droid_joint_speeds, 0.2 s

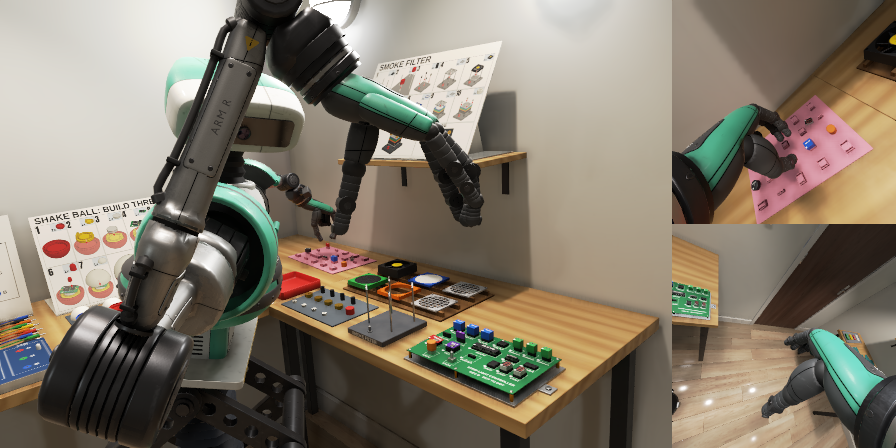R joints -23 80 97 117 99 -115 18, 299 -434 384, 0 -1 -100, 100 0 0, 96, tips 15 -12 123, 21 106 124, 4 106 125, -13 107 122, -28 104 102. L joints 94 131 -92 95 105 -45 -18, 250 705 94, 2 0 -100, -92 -40 -2, 29, tips 15 -25 124, 24 -69 125, 6 -69 126, -10 -40 66, -22 -39 60. Torso joints 196. Base. Camera 216 -901 486, 4 98 -21, 99 -6 -9

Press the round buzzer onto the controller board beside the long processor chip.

[0.00, 0.00, 0.00, 0.00, 0.00, 0.00, 0.00, 0.00, 0.000, 0.000, 0.000, 0.000, 0.000, 0.000, 0.000, 0.000, 0.000, 0.000, 0.000, 0.000, 0.000, 0.000, 0.000, 0.26, -0.29, -0.21, -1.06, 0.35, -0.16, -0.67, 0.70, 0.000, 0.000, 0.000, 0.000, 0.000, 0.000, 0.000, 0.000, 0.000, 0.000, 0.000, 0.000, 0.000, 0.000, 0.000, 0.000, 0.000, 0.000, 0.00]
